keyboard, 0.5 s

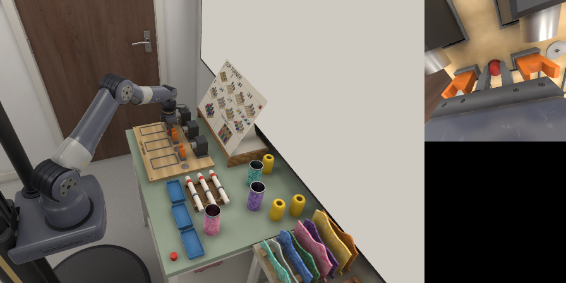R -171 942 1179, 0 100 1, 37 1 -93, 23. Base. Camera 977, 3 65 76, 100 -5 0

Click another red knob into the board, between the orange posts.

> r1 z27
